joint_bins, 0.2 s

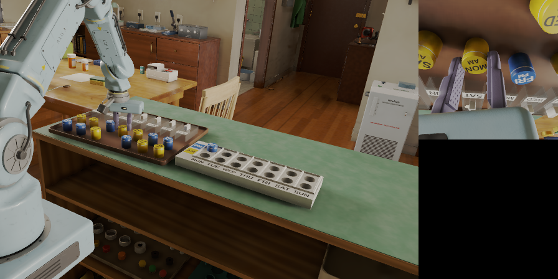R joints -16 44 2 97 -14 45 -17, 578 167 40, 0 1 -100, -42 91 0, 29. Torso joints 487. Base. Camera -247 -546 469, 83 39 -39, 45 -89 8

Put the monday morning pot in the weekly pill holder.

128 123 127 128 128 134 128 89 128 128 128 128
